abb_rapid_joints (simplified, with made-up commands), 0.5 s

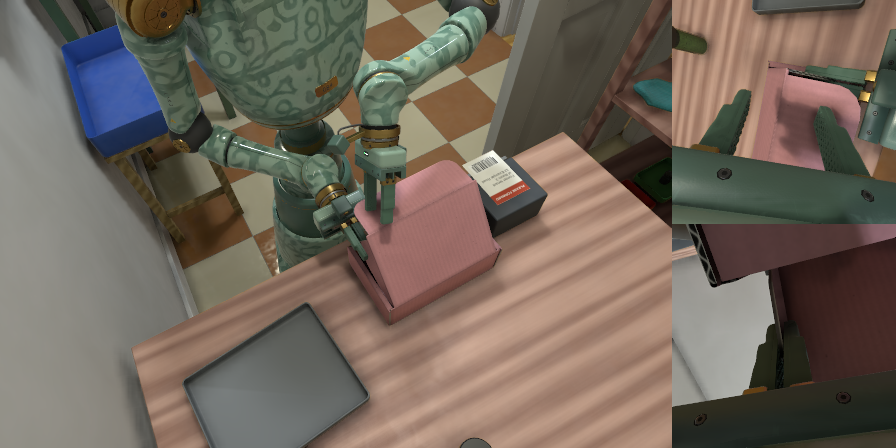R joints -9 8 -32 95 -74 -52 108, 440 -164 140, 97 -21 -11, 21 98 1, 3. L joints 62 6 -82 96 62 -84 4, 435 -124 243, 41 -41 -82, -83 20 -51, 58. Torso joints 505. Base. Camera 766 -428 930, -45 28 -85, 65 76 -9
T_ROB_R: MoveAbsJ [-8.7,8.1,-31.6,95.5,-74.0,-51.5,108.4], v10, fine, tool0;
T_ROB_R: g_MoveTo 2.7;
T_ROB_L: MoveAbsJ [62.3,6.0,-81.5,96.2,62.2,-84.1,4.4], v10, fine, tool0;
T_ROB_L: g_MoveTo 57.6;
Set_torso [504.7];
Set_base [0.0,0.0,0.0];

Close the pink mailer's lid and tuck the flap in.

T_ROB_R: MoveAbsJ [-8.6,8.2,-31.5,95.4,-73.9,-51.5,108.4], v10, fine, tool0;
T_ROB_R: g_MoveTo 28.7;
T_ROB_L: MoveAbsJ [62.2,6.1,-81.5,96.4,62.0,-84.1,4.6], v10, fine, tool0;
T_ROB_L: g_MoveTo 57.8;
Set_base [0.1,0.0,0.0];
